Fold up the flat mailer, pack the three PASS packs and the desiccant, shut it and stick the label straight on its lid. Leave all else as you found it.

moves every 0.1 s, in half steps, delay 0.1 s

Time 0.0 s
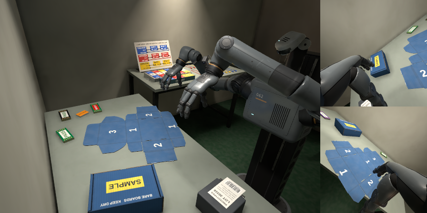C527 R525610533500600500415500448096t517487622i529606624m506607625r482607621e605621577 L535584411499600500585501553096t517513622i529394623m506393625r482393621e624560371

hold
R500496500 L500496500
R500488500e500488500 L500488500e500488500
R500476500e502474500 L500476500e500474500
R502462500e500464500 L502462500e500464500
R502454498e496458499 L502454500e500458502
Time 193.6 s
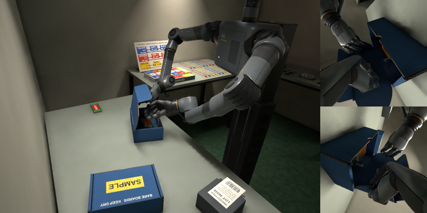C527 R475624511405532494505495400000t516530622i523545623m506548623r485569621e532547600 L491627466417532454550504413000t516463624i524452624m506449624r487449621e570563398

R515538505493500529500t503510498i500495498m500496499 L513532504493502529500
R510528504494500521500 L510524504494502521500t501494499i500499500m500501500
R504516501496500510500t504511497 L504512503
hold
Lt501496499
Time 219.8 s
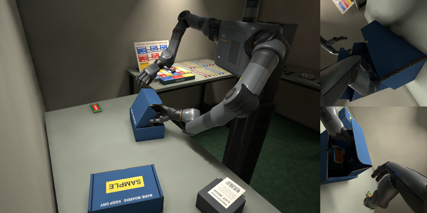C527 R479606533452587510443478421060t517508624i527585625m506585625r484585621e547520615 L493632469409512460541509409000t517470623i523455623m506455624r486441620e573572401

R496484463494528477500
R496484461494528475500
R497484459496528475500e458474459 Lt501489497i500504498r500501500
R496486461496528475500
R498486461496528475500
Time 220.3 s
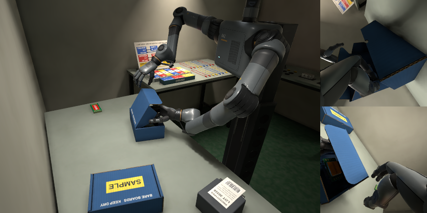C527 R479602523477596514421490440060t517508624i527585625m506585625r484585621e538515606 L493632469409512460541509409000t517469623i523454623m506455624r486442621e573572401

R498484461494528475500
R496484461494528475500
R497486459496528475500
R500488453496526475500
R503496444496526477500e469486444
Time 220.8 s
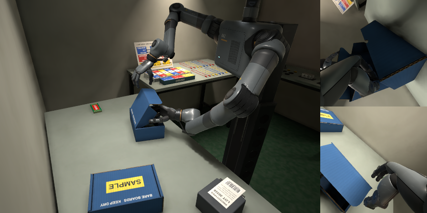C527 R480598511504599511408508462060t517508624i527585625m506585625r484585621e529509594 L493632469409512460541509409000t517469623i523454623m506454624r486442620e573571401

R509504433495524481500e466492436
R517518424498514488500e464506433
R522530427e468518438
R524542443500500502500e474526449
R518548466497500504500e482528471
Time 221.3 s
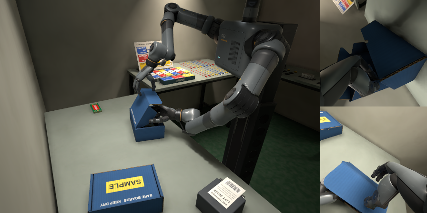C527 R485602493518598507405519475060t517508624i527585625m506585625r484585621e520509577 L493632469409512460541509409000t517469623i523454623m506454624r486442620e573572401

R514552486497500506500
R510548500497500508500
R508532503
hold
R506510501t500502500m500499500r500498500
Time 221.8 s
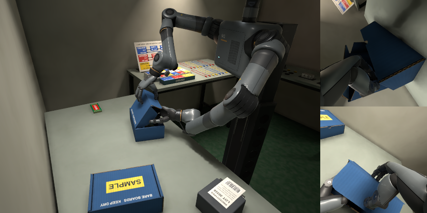C527 R487612490512599505404513475063t517507623i527586625m506586625r484585621e517517573 L493632469409513460541509409000t518469623i523454623m506454624r486442620e573572402

Rt500506500i500497500m500498500r500495500
Rt501508500i500496500
hold
Rt501505500r500499500
Rt500503500i500497500
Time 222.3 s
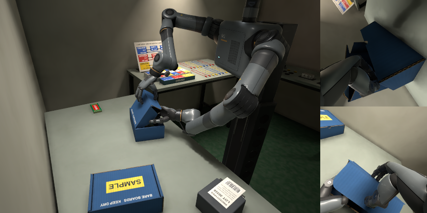C527 R487612490512599505404513475059t517511624i527586625m506586625r484582621e517517573 L494633469409513460541509409000t518469623i523454623m506454624r486442620e573572402

Rt500501500i500498500m500499500 Lt500492498i500504499m500503498
Rt501500500i500499500 L496496497t500497499i500501499m500501499
Lt500501500i500499500m500499500r500499500
Rt500499500i500499500 Lt500501500m500499500r500498500
Lt500502500i500498500m500498500r500497500
Lt500502500i500497500m500497500r500497500
Lt500505500i501492501m500492501r499494500
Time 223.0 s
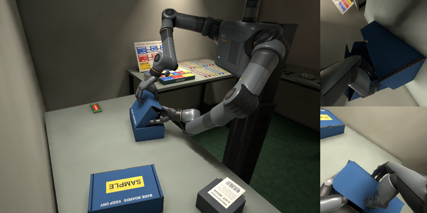C527 R487612490512599505404513475061t517509623i527586624m506586624r484582621e517517573 L493632469409512460541509409004t518472623i524452623m506452624r486440620e573572401

Lt499510500i502482501m500483501r499489500
Ri500500501 L500500500t499517500i502482501m500480501r498483500
Lt499517499i502482501m500486500r499484500
Ri500499500 Lt499513499m500488500r499486499
Rt501504500i500496500 Lt499500500r499491499
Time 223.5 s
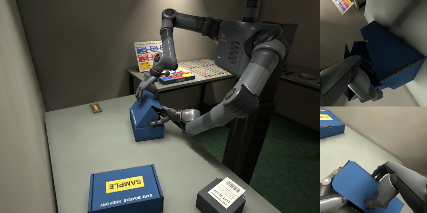C527 R487612490513599505404513475062t517508623i527587625m506586624r484582621e517517573 L493632469409512460541509409045t517492623i526429625m506431624r484420621e573572401

Rt501507500i500495500m500498500 Lt500493501i500498500
Lt500491501r500499500
L504498501t500492500
Ri500497500 L524496502498502500500t500494500r500502501e501492492
Rt501505500 L546494505496504499500r500503501
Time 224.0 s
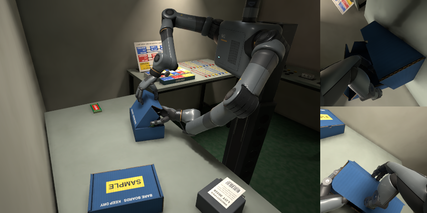C527 R487612490513599505404514475061t517509623i527586625m506586624r484582621e517517573 L494632469409512460541508409043t516485624i526426625m506425625r484414620e573572401

Ri500498500 L558492505496506497500r500505501
Rt500504500 L559490500497508495500r500505501
R502504502m500499500 L554488470497512491500r500504500
L543484436498516486500r500503500e528426438
L533484410499518480500r500503500e534398431
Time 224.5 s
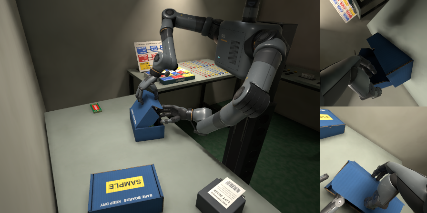C527 R488612490513599505404514475062t517508623i527586625m506586625r484582621e517517573 L509630466407516467534503406040t517482624i526426625m506425625r485421621e578567394

L525484407500516478500e540398440
Rt500505500i500497500 L514490437500508486500m500505499
Rm500498500
Rt500502500m500499500 L498500498r500501500
Ri500498500 L496500499500500500500r500502500
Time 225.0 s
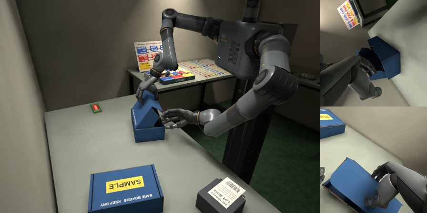C527 R488612489513599505404514475059t517510623i527586625m506585625r484581621e517517573 L514627452407527476525499403040t517482624i526426625m506425625r485423621e585549383

Rt500501500
Ri500499500
R500504500500500502500t499502500i500497500 L500500500500500498500
R499508492498504510500t500506500i500495500m500498500r500499500 L500496498505494493500
R499514484496508522500 L499490494512488488500
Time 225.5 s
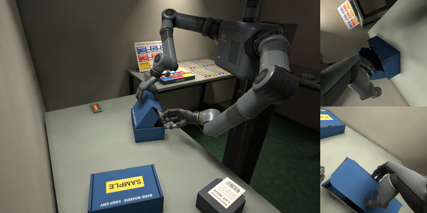C527 R488613489511599504404512475058t517510623i527585625m506584625r484581621e517517573 L513627451407528476525499403040t517482624i526426625m506425625r485425621e585548382

R502516486493506529500t501507500i500496500m500497500 L500490490514486486500
R505518493493502533500t501507500i500497500r500499500e495530495 L500490486514486486500
R504518499492500535500t501506500i500496500m500497500 L500490488514486486500
R506518501493500533500t501506500i500496500m500497500 L500488490514484486500
R512522502493500531500i500496500m500497500r500499500 L497490491515484484500
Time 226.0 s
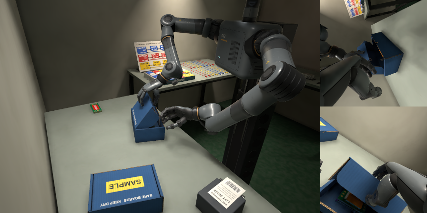C527 R487617487483599498404483478048t516516623i527580625m506581625r484580621e516525571 L514625448415543469538508408040t517482624i526426625m506425625r485425621e588545381

R518528503493500531500t501505500i500496500m500497500 L497490491515486484500
R519532505493498529500t501505500i500495500e498546486 L498490488514486486500
R517532505493498529500m500497500r500499500e499546480 L500490488514486486500
R516534503493500529500 L498488488512486486500
R516536503493500527500t501505499e507564485 L496488489513486484500
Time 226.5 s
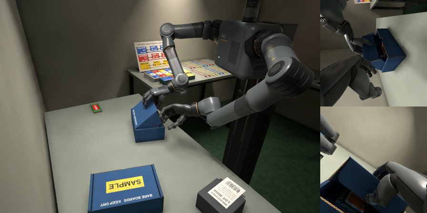C527 R491623488456590492413456480043t517518624i526577625m506577625r485579621e515537568 L514623445427559465552514416040t517482624i526426625m506425625r485425621e592542379

R516534503494500521500t501503500i500499500m500499500e513568496 L498490489515486484500
R516532503497500516500t501502500m500500499e513558496 L500492490514486486500
R510522502498500510500t500501500 L499494492507490493500
Ri500499500m500499500 L499498496502496498500
Rt500502500m500499501
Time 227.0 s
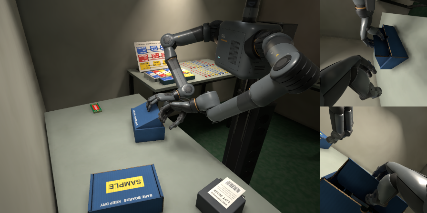C527 R495629489443581489421442482046t516516624i526579625m506579624r485579621e517551565 L514621443438570464562516423040t517482624i526426625m506425625r485425621e594538378

Rt500502500i500499500
R498502500501500496500t500501500m500499500 L502500498
R506504501504500487500t500501500m500500499 L516502486506494503500
R514506502506502475500t500501500i500501500r500501500 L533504473511486506500
R520506503507502469500t500500499m500501500r500502500e497476516 L540504464513482508500e534494489
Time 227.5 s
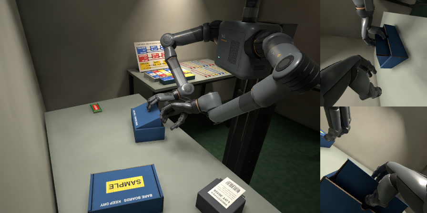C527 R496630489448585490417447481050t516514624i527581625m506580625r485579621e517551566 L517621441438570464565519426040t517482624i526426625m506425625r485425621e595538378

R520506503507500467500t500499500i500501500r500503500e495470515 L542502464513482508500
R516510503507500467500t500498500m500501500r500503500 L542502466513482508500
R512514504507500471500t500494500i500504500m500503500r500505500 L542504468513482508500
R510518502504500478500t501492500i501508500m500506500r499507500 L540504468513482508500
R508520501503500484500i501507499m500505499 L540504466513482508500
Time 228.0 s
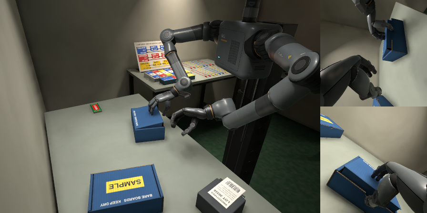C527 R501633490474597496406474479059t516510624i527585625m506587625r484584621e517545570 L528622432439570463574533441040t517482624i526426625m506425625r485425621e605537376

R506520501502500488500i500503500m500504500 L540504464513482508500
R502520500501500492500t500499500i500499500m500502500 L540504466513484508500
Ri500498500 L540504466513484508500
R500500502500500498500m500499500 L540504466513482508500
R499472504501498494500i500499500e496468512 L540504466513482508500
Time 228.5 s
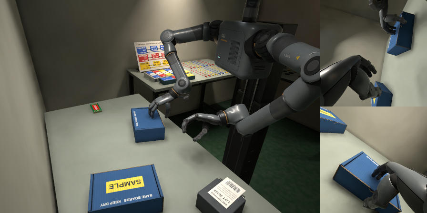C527 R502637490481598498404481479068t517505624i527589625m506592624r484588621e517546570 L539622423439570462579546458040t517482624i526426625m506425625r485425621e613535375

R495446507504492490500m500498500e496444522 L540504466513482508500
R483446519508478487500m500497500e503432541 L540502466511482508500
R470462532511466484500e510426550 L542502466513482508500
R463474539511460482500e516428549 L540504468513482508500
R463482539509458483500e518434539 L540504468511482508500
